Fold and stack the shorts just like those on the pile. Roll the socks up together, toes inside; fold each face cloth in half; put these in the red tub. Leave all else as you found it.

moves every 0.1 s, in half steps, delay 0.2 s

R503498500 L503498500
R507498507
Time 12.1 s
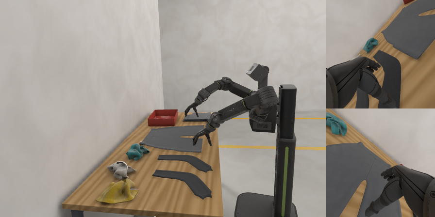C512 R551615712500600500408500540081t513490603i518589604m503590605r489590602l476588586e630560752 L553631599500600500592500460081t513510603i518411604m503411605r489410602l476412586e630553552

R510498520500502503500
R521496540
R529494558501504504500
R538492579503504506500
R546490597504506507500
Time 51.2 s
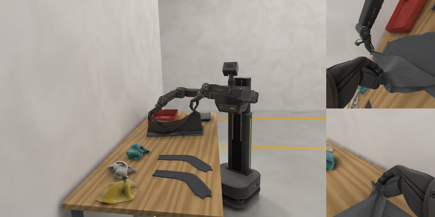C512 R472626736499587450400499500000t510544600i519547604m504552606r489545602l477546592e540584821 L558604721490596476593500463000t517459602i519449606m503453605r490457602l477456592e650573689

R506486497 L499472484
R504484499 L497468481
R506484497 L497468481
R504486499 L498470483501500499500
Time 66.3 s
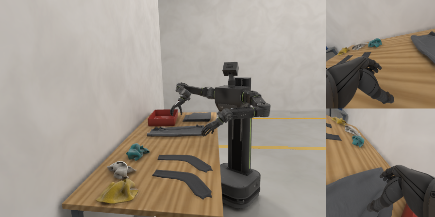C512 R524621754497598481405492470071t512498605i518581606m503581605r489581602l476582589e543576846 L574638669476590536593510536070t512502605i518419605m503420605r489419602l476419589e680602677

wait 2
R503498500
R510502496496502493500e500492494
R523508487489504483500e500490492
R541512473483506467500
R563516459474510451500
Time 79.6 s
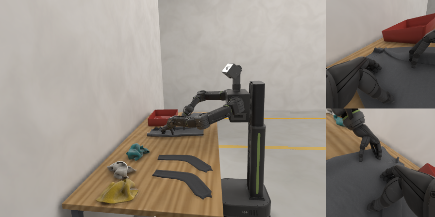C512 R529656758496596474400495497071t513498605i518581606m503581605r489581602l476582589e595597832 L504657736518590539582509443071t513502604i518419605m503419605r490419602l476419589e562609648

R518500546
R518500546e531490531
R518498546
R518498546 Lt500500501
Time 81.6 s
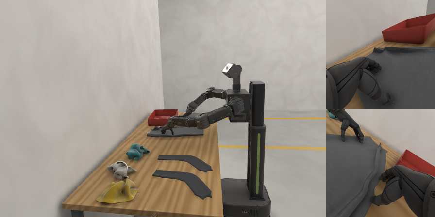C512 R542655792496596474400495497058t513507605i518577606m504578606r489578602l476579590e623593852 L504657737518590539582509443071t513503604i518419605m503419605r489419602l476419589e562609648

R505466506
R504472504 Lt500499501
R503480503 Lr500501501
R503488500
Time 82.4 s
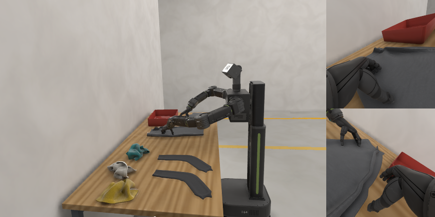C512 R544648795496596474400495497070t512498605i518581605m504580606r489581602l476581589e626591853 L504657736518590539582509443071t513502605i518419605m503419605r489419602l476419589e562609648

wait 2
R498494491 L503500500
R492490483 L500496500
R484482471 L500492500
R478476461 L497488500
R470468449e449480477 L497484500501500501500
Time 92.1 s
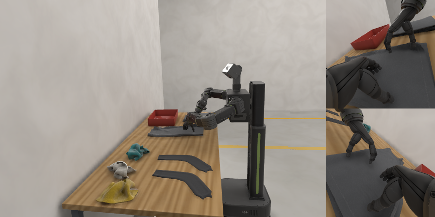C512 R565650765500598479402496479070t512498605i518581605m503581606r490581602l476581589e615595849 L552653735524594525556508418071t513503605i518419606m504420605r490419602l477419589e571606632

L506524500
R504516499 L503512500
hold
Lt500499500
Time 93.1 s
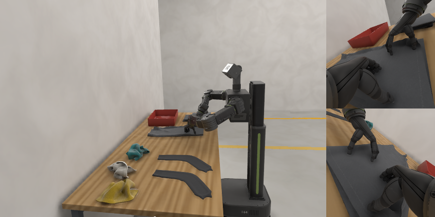C512 R566656765501598479402496479070t512498605i518581605m503581606r490581602l476581589e616599849 L553657735525594525556507418071t513503604i518419606m504419605r490418602l477419589e571608632

R512498522
R513498529
R516500535 Lr499501501
R517500536e540486517
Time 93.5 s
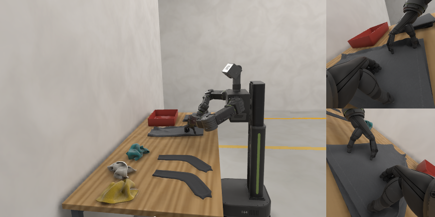C512 R568656768501598479402496479070t512498605i518581605m503581606r490581602l476581589e620599850 L553657735525594525556507417071t513503604i518419606m504419605r490418602l477419589e571608632

R518500538e545486519
R518500540
R518500540501500499500 Lt500498501
R518500540 Lr500501500
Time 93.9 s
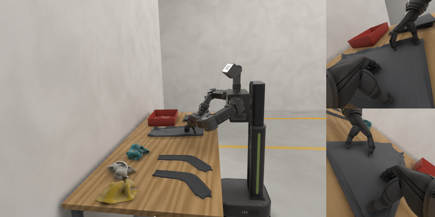C512 R570657774501598479402496479070t513499605i518581605m503581606r490581602l476581589e627597853 L553657735524594525556507418071t513503604i518419606m504419605r489419603l477419589e571608632

R520500539
R520500539t499499500
R518500538
R518500538 Lt499498500
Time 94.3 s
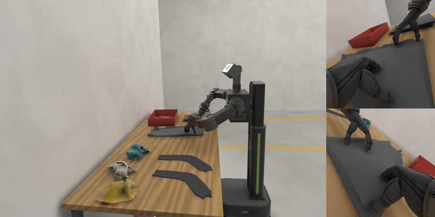C512 R573657780501598479402497479070t513498605i518581605m503581606r490581602l476581589e635596856 L553657735524594525556507417070t513502605i518419606m504419605r489419602l477419589e571608632

R518500538
R520500539 Lr500500499
R520498536
R513488529
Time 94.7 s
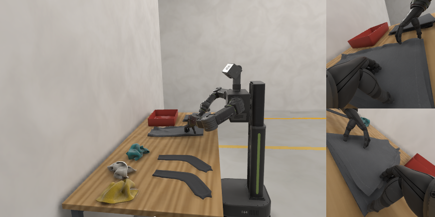C512 R576657786501598479402497479071t512497605i518581605m503581606r490581602l476581589e644596857 L553657735524594525556507417070t513502605i518419606m504419605r489419602l477419589e571608632

R506476519
R501464510 Lt500498500
R497460506 Lr500501501
R496462504
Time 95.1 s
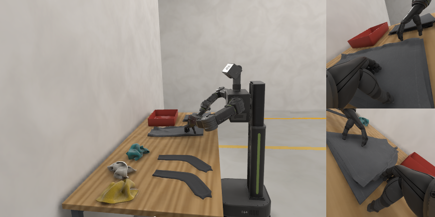C512 R577654790501598479402497479071t512497605i518581605m503581606r490581602l476581589e649595858 L553657735525594524556507417070t512503605i518419606m504419605r489419601l477419589e571608632

R497466503
R498472504
R500478503
hold
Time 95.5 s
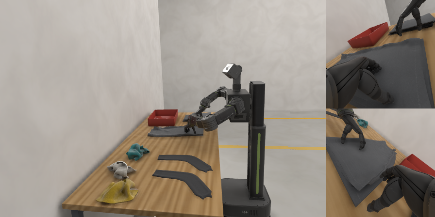C512 R576649791501598479402497479071t512497605i518581605m503581606r490581602l476581589e651594858 L553657735524594525556507418071t513503604i518419606m504419605r489419602l477419589e571608632

Lt500497500
hold
hold
hold
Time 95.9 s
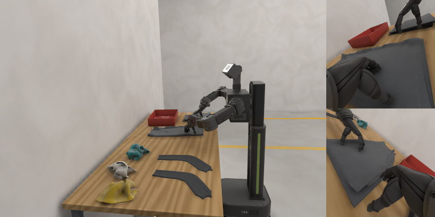C512 R576647791501598479402497479071t512497605i518581605m503581606r490581602l476581589e651593858 L553657735524594525556507418070t513502604i518419606m504419605r489419602l477419589e571608632

Lt499497501
hold
hold
R499500499
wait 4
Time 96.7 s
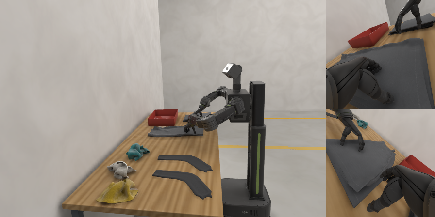C512 R576647791502598479402497479071t512497605i518581605m503581606r490581602l476581589e651593858 L553657735524594525556507418070t513502605i518419606m504419605r489419602l477419589e571608632

R496498498 L499496499
R489496500 L496486498
R477494499 L490470498
R467492500 L485456498
R455492498501502501500 L476454495499494501500t500501500r500499500
R445492496504504502500 L471460492497486503500t500502500
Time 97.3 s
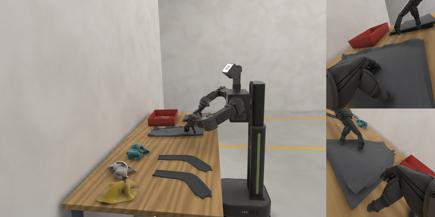C512 R574647791502598479402497479071t512497605i518581605m503581606r490581602l476581589e648593858 L552654735525594525556507418068t512500605i518419606m504419605r489419602l477419589e571607632

R442494496507508502500e434486490 L465472491493476504500
R442496496508508503500e435484489 L461482490488468505500
R444498495510510502500 L459488488487464507500t501501500
R445498496510510502500 L457490488487462507500
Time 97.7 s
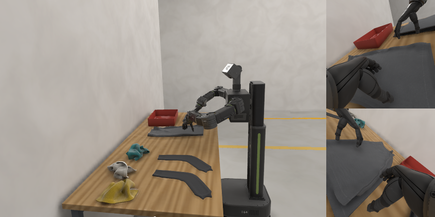C512 R565646790501598481402497481071t512497605i518581605m503581606r490581602l476581589e639591857 L547649734522595524562506422070t512502605i518419606m504419605r489419602l477419589e570604632

R446498495511510500500 L455492487487462507500
R449498495511510500500 L454494485486462508500
R451498494510510502500 L454494485486462508500
R452500495510510502500 L455494484486462508500
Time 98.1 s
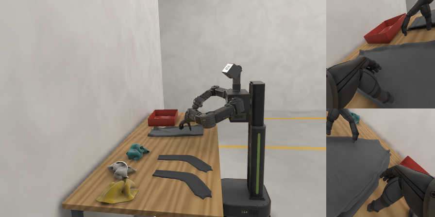C512 R556646790500599487401498486071t512497605i518581605m503581606r490581602l476581589e629590854 L540648732514597521577503436070t513502605i518419606m504419605r489419602l477419589e569603634

R455500495510510502500 L457496485486460508500e482490525
R455500495513508502500 L460496486486460508500
R458500495511510500500 L461498487486460508500
R459500494511510500500 L464498487486462505500
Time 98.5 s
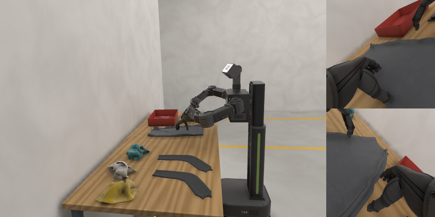C512 R548646790499600492400498491071t512497605i518581605m503581606r490581602l476581589e621589851 L533647729507599515588501453071t513503605i518419606m504419605r489419602l477419589e566602637

R462502494510510502500 L468498489486462505500e479486536
R465504494508508503500 L472502488486462505500e477474540
R469516496 L479514489486466505500e479470536
R476526498504502502500 L483524491488470505500e480474540
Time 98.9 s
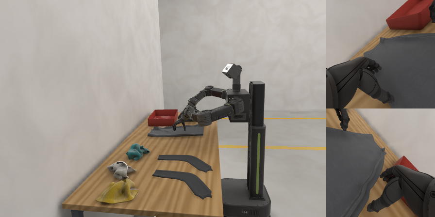C512 R542646789498600498400498496071t512497605i518581605m503581606r490581602l476581589e614588848 L526647727501600509596501473071t513503605i518419606m504419605r489419602l477419589e563600643

R482530498 L489530494490476504500e483480535
R487528498 L493528495493480501500e486484529
R493518498500500500500 L494518497496488501500e491492522
hold
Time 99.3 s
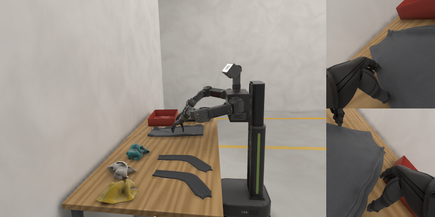C512 R538650789498600500400498497071t512497605i518581605m503581606r490581602l476581589e611590846 L523651726498600502599502488071t513503605i518419606m504419605r489419602l477419589e560596648

R501502499 L501502499
hold
hold
hold
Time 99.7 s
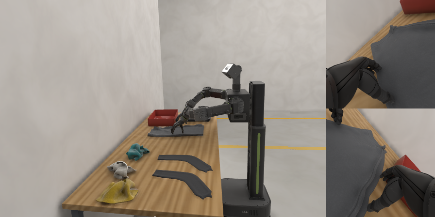C512 R537652789498600500400498497071t512497605i518581605m503581606r490581602l476581589e610591845 L523653725498600501600502492071t513503605i518419606m504419605r489419602l477419589e560596649

R501506499 L501504499
R501514499 L501508499e498496504
R500520497 L501514499e497492508
R500522497 L501514499e495486513
R500522497 L501516499497498500500e495486510
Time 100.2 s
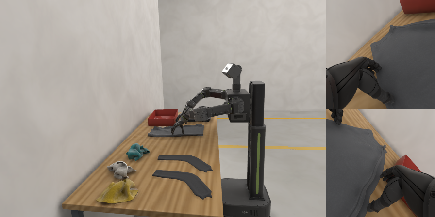C512 R537653789498600500400498497071t512497605i518581605m503581606r490581602l476581589e610592845 L523653725498600501600502492071t513503605i518419606m504419605r489419602l477419589e560595649

R501520499 L501514499e495486510
hold
L501504499500500500500
R501502499
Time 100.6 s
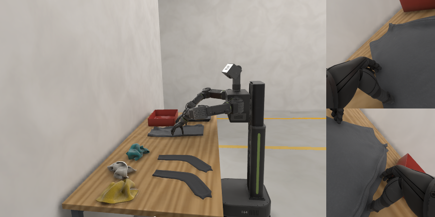C512 R537657788498600500400498497071t512497605i518581605m503581606r490581602l476581589e609593845 L523656725498600500600502493071t513503605i518419606m504419605r489419602l477419589e559593650

hold
hold
hold
R501500499 L503500500
R501502499 L503504500
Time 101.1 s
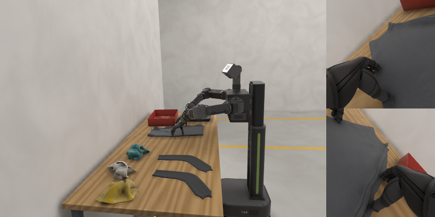C512 R537657788498600500400498497071t512497605i518581605m503581606r490581602l476581589e609594845 L523656725498600500600502493071t513503605i518419606m504419605r489419602l477419589e559593650

R501504499 L501506499
R503506500 L501508499
R503506500t501500500 L501508499
L501508499
hold
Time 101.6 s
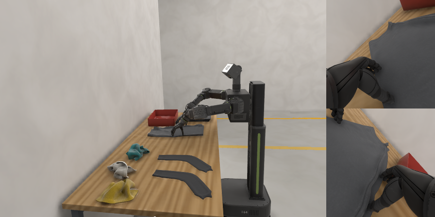C512 R537658788498600500400498497071t512498605i518581605m503581606r490581602l476581589e609594845 L523657725498600500600502493071t513503605i518419606m504419605r489419602l477419589e559594651

R500506500t501500500 Lt500499499
Ri500499500r500496500l501497501 Lt500498500r500503500l500502501
R500504500500500500500t501516501i500491501m500496500r500494500l501496502 Lt500485501i500508501m500505500r500506500l500505502
Rt502532499i499483501m500491500 Lt501468499i499517501m500510500r500507500l500505502
R501506499t503544494i499477500m500488499l500497501 L500506500t502460496i499521500m500512500
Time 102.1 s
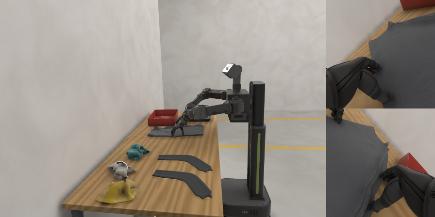C512 R537658788498600500400498497071t512497605i518581605m503581606r490580602l477580590e609594844 L523658725498600500600502493071t513503604i518419606m504419605r489420602l477419590e559594651

R500506500t503539491i499480498m500489499r500497500l500497501 Lt503461492i500520498m500511499r500504500l500504501
Rt503531487i500478494m501481497r500492500l500493501 Lt503472489i500520495m500515497r500508500l500508501
Rt501513492i500484495m501486498r500493500l500494500 Lt501488493i500514496m500510498r500506500l500506500
Rt499490503i500499499m500497500r500497500l500499500 Lt499510502i500502499m500501500r500502500l500501500
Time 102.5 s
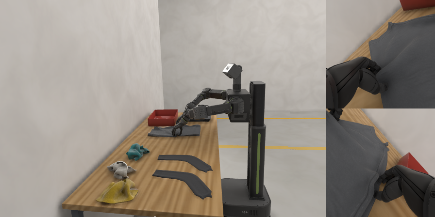C512 R536658788498600500400498497014t515538600i517561605m503568605r490575602l477574592e609594844 L523657725498600500600502493018t514465601i517436606m504433605r489427602l477425592e559594651

Rt498469508i500515502m500512502r500503500l499505499 Lt498528506i500489501m500490502r500496500l500495500
Rt498463508i501519502m499516502r500505500l499507499 L504502499t498532506i500485502m500487502r500495500l500497500
Ri501520501m500512501 Lt498530503i501484501m499488501
Rt499482501i501516500 Lt499524500i501487500m499492501l500499500
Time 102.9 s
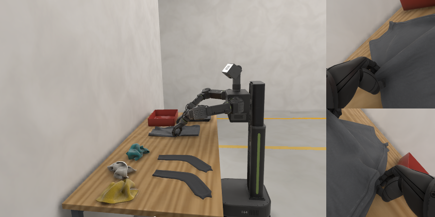C512 R537658788498600500400498497023t514526602i517559604m504565605r490571602l477573592e609594845 L523658725498600500600502493026t514475602i517438604m504435604r489429602l477426592e559594651

Rt499488500i500511499 L501506499t500518499i501491500m499495501
Rt500490500 Lt500513499i500494500
Ri500498500 Lt500502500i500499500m500499500r500501500l500501500
Rt500495500i500494501 Lt501481500i499511500m500504499r500504500l500504500
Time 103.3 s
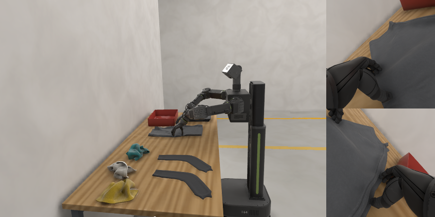C512 R536658788498600500400498498058t512506604i518579605m504573605r490574602l477575592e609594844 L523657725498600500600502493064t512501604i518423605m503425605r489427602l477425592e559594651

Rt500505500i500495501m500499500r500496500l500496500 Lt502464497i499519499m500509499
R501506499t501516500i500493501m500496500 L501506499t504454491i499524498m500512499
Rt502526497i499489500m500494499 Lt503464490i500520497m500511499r500505500l500504500
Rt502529496i499487500m500493499r500498500 Lt502483494i500515497m500512499r500510500l500509500
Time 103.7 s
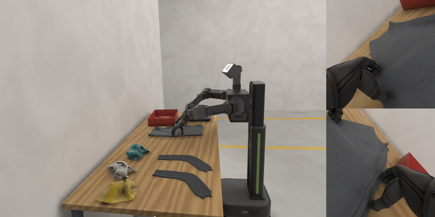C512 R537658788499600500400499498059t512503604i518576605m504573605r490572602l477573592e609594844 L523657725498600500600502493039t513484604i517433605m503431605r489430602l477429592e559594651

Rt503531492i500483498m500490498r500495500l500496500 Lt500498499i500508498m500507499r500508500l500508500
R503506500t501515496i500487498m500491499r500492500l500492500 Lt499512505i500499501m500499501r500501500l500501500
Rt500503500m500492500r500489500l500490500 Lt498524506i500489502m500490502r500493500l500495500
Rt499494504i500495500m500495501r500490500l500490500 Lt498527505i501486502m500488502r500491500l500491500
